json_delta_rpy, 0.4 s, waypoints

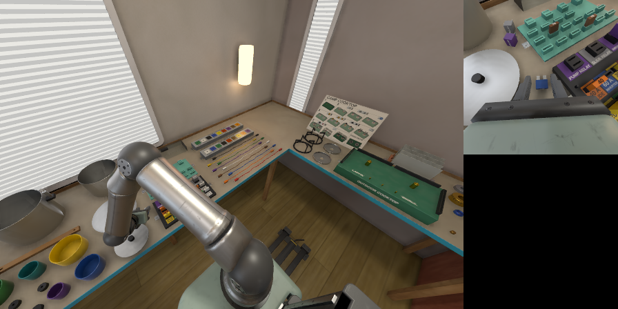R 574 192 38, 67 -39 -64, -50 -87 0, 39. Base. Camera -4 97 773, 56 -47 -68, -65 -76 0

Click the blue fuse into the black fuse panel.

{"arm": {"position": {"x": 0.9, "y": -0.7, "z": -20.7}, "rotation": {"roll": 0.3, "pitch": 0.4, "yaw": 0.0}}}
